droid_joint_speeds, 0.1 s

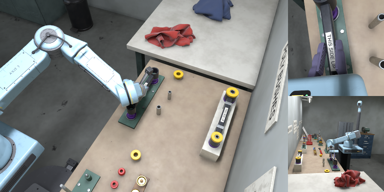R joints 3 78 -70 100 97 99 38, 584 -366 83, 73 0 -68, 0 -100 0, 20. Torso joints 480. Camera 58 -659 843, 51 30 -80, 46 -89 -4

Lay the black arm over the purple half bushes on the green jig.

[0.00, 0.00, 0.00, 0.00, 0.00, 0.00, 0.00, 1.00, 0.000]
